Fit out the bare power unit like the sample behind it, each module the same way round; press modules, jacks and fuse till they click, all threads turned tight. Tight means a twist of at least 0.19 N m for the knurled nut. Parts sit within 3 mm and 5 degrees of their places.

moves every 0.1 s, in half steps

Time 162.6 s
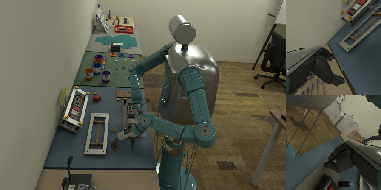C529 R517745569496600498532500405008t515533624i524554625m506557626e505686662 L494727504500600500600500506073t515497624i521409626m504409625e583671470

R500494500t500499500i500501500m500502500
R500486500t500499500i500502500m500502500
R500474500t500498500i500503500m500502500
R500458500t500494500i500508500m500507500
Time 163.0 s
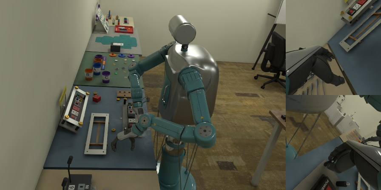C529 R517741569496600498532500405012t515531624i524557625m506560626e504685663 L494727504500600500600500506073t515497624i521409626m504409625e583671470

R496448504t500489500i500514500m500512500
R482452519500502500500t500485500i500518501m500516500
R467464539500508500500t500482500i500520501m500518500
R442478568500514500500t501481500i499519500m500518499
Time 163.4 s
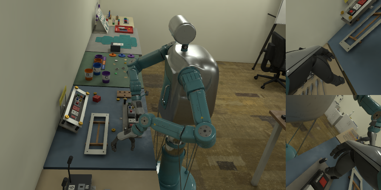C529 R512732575496600498528500404050t515514624i524578626m506579626e501680668 L494727503500600500600500506073t515497624i521409626m504409625e583671470

R422492590500520498500t501485500i499515500m500515500e503468593
R412498601500522498500t500492500
R409500603500524498500t500497500
R409500603502524498500i500502500
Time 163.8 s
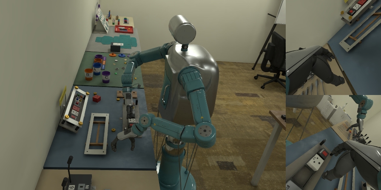C529 R494732596497600499512499401073t515503624i524590626m506590626e504674687 L494727504500600500600500506073t515497624i521409626m504409625e583671470

R409500605502524498500
R409502605502524500500
R409502603500524500500
R411500603500522498500
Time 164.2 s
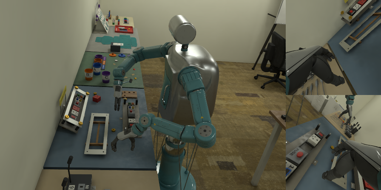C529 R475732618498600500495499400073t515503624i524591626m506590626e510669701 L494727504500600500600500506073t515497624i521409626m504409625e583671470

R409500605500522498500
R409500605500524498500
R409502603502524500500e509486519
R411502603502524500500e501488510
